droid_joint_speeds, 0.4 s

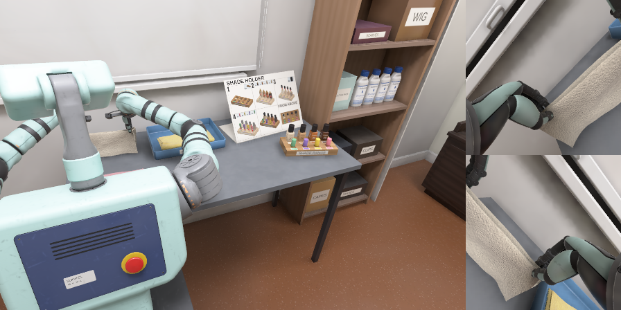R joints 92 37 -51 70 72 -90 75, 736 -102 111, 5 0 -100, 100 0 5, 3, tips 13 28 104, 18 44 106, 5 44 106. L joints 89 33 -44 68 67 -93 73, 740 94 110, 6 0 -100, -100 0 -6, 4, tips 14 -33 103, 18 -50 105, 3 -49 105. Torso joints 120. Base. Camera -392 -92 707, 75 -34 -56, -38 -92 4

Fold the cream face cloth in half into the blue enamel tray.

[0.04, 0.13, 0.04, 0.30, -0.24, 0.02, 0.16, 0.99, 0.000, 0.000, 0.000, 0.000, 0.000, 0.000, 0.000, 0.000, 0.000, 0.02, 0.12, 0.04, 0.32, -0.21, 0.01, 0.15, 1.00, 0.000, 0.000, 0.000, 0.000, 0.000, 0.000, 0.000, 0.000, 0.000, 0.000, 0.000, 0.000, 0.000]
